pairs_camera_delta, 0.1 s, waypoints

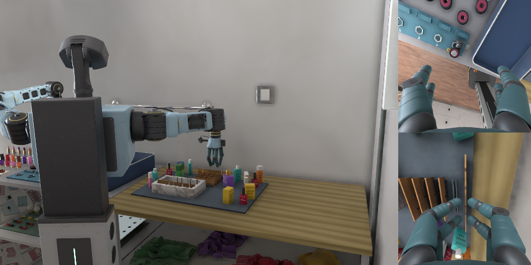R 80 153 1792, 2 98 19, 42 -18 89, 10, tips 19 -13 131, 19 13 131, -19 13 131, -19 -13 131. L -676 9 1729, 2 98 20, 100 -2 -1, 112, tips 19 66 131, 19 -66 131, -19 -66 131, -19 66 131. Base. Camera 599, -2 -98 -20

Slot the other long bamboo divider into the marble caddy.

R: position x=+2 y=+13 z=+4 rotation rx=+0.5 ry=+0.0 rz=-0.6 grip=-1 thumb thumb_x=+0 thumb_y=+0 thumb_z=+0 index index_x=+0 index_y=-1 index_z=+0 middle middle_x=+0 middle_y=-1 middle_z=+0 ring ring_x=+0 ring_y=+1 ring_z=+0 | L: position x=+0 y=+0 z=+0 | base forward=+0 left=+0 turn_left=+0.0
